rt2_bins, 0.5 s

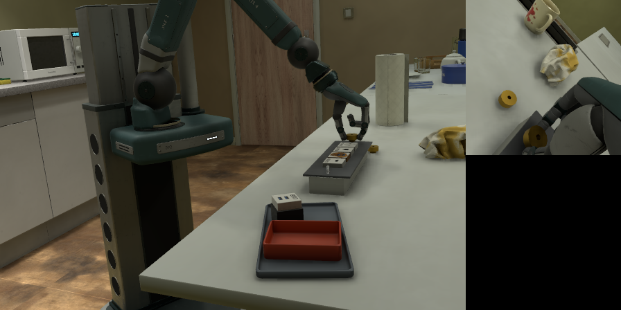R 451 330 60, 0 0 -100, 78 62 -1, 12, tips 15 27 124, 15 65 125, 7 44 71. Base. Camera 1216 -565 318, -80 55 -24, 58 81 -8

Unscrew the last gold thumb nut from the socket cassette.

0 128 128 145 128 128 128 252 128 128 128 128 128 128 128 128 124 128 128 128
